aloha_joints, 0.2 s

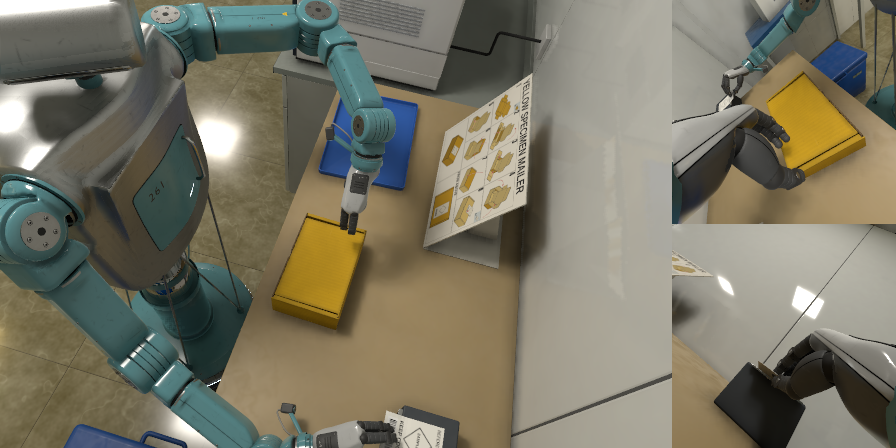R joints 32 12 14 54 117 -44 -112, 666 -304 932, 82 33 -46, 43 17 89, 0, tips 16 42 123, 22 53 125, 5 53 125. L joints 93 36 -95 92 103 -59 -34, 486 111 989, -2 15 -99, -10 98 16, 47, tips 15 -16 125, 21 -77 125, 4 -78 125. Torso joints 347. Base. Camera 546 -470 1843, -8 54 -84, 96 26 7
[1.624, 0.635, -1.667, 1.601, 1.801, -1.031, -0.585, 0.49, 0.015, -0.016, 0.125, 0.021, -0.077, 0.125, 0.004, -0.078, 0.125, 0.554, 0.215, 0.240, 0.940, 2.045, -0.760, -1.948, 0.00, 0.016, 0.042, 0.123, 0.022, 0.053, 0.125, 0.005, 0.053, 0.125, 0.347, 0.000, 0.000, 0.000]

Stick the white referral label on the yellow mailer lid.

[1.622, 0.634, -1.667, 1.598, 1.800, -1.029, -0.587, 0.49, 0.015, -0.016, 0.124, 0.021, -0.078, 0.126, 0.004, -0.078, 0.125, 0.548, 0.239, 0.189, 0.932, 2.104, -0.738, -1.969, 0.01, 0.020, 0.071, 0.107, 0.019, 0.032, 0.114, 0.005, 0.041, 0.118, 0.348, 0.000, 0.000, 0.000]
